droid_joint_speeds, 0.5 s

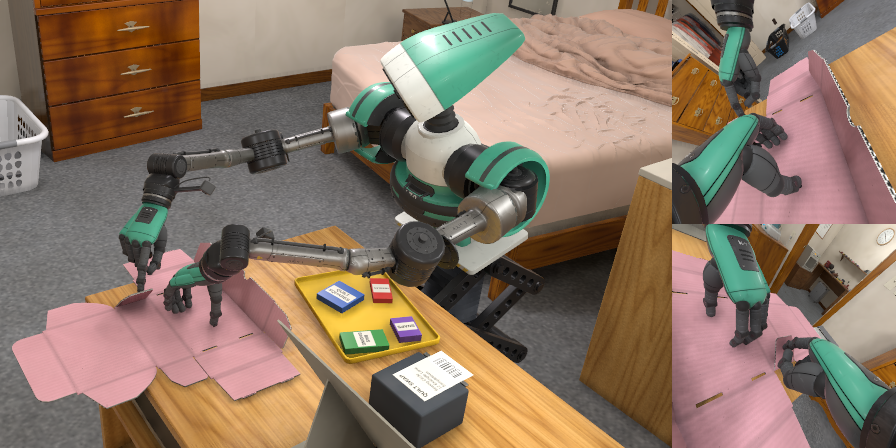R joints 87 25 -51 61 71 -63 -11, 736 -108 859, 6 12 -99, 80 59 12, 0, tips 32 79 95, 29 110 122, 5 40 64, -10 37 58, -22 37 54. L joints 96 12 -64 44 92 -72 -48, 696 27 838, 1 0 -100, -30 95 -1, 59, tips 15 -10 125, 21 -84 125, 3 -84 125, -12 -85 122, -28 -87 109. Torso joints 132. Base. Camera 1216 1119 1717, -53 -69 -49, -82 57 7

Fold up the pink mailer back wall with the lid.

[0.28, -0.18, 0.07, -0.53, 0.20, -0.27, -0.66, 1.00, 0.000, 0.000, 0.000, 0.000, 0.000, 0.000, 0.000, 0.000, 0.000, 0.000, 0.000, 0.000, 0.000, 0.000, 0.000, 0.00, 0.00, 0.00, 0.00, 0.00, 0.00, 0.00, 0.53, 0.000, 0.000, 0.000, 0.000, 0.000, 0.000, 0.001, -0.002, 0.000, 0.000, 0.000, 0.000, 0.000, 0.000, 0.000, 0.000, 0.000, 0.000, 0.000]
